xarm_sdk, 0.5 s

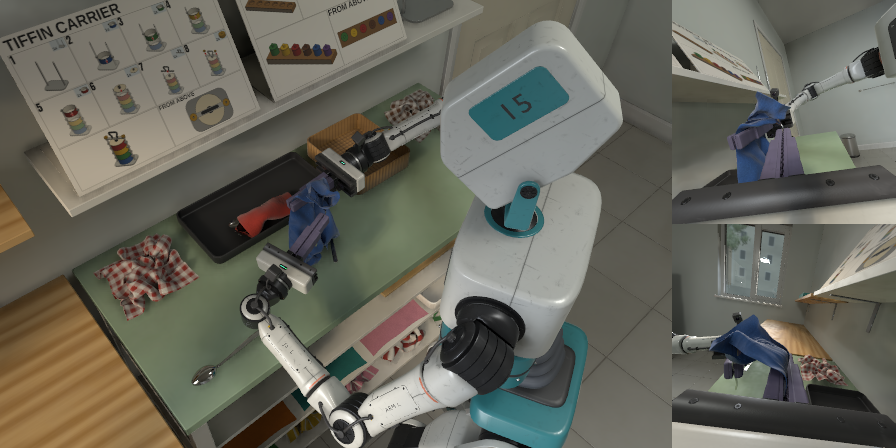R 542 -48 975, 40 91 -10, 92 -40 1, 3. L 465 -38 964, -12 -98 18, -99 11 -8, 2. Base. Camera 51 764 1942, 29 -61 -74, -90 -43 0
right.set_servo_cartesian([542.2, -48.3, 975.1, 173.0, -84.1, 73.6])
right.set_gripper_position(22)
left.set_servo_cartesian([464.5, -38.4, 963.5, -22.7, -78.5, 106.2])
left.set_gripper_position(11)
base.move(0.0, 0.0, 0.0)

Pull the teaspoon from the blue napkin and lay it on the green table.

right.set_servo_cartesian([552.2, -51.5, 975.6, 178.3, -84.1, 68.0])
right.set_gripper_position(0)
left.set_servo_cartesian([460.3, -38.3, 964.2, -26.4, -77.9, 108.7])
left.set_gripper_position(0)
base.move(0.0, 0.1, 0.0)
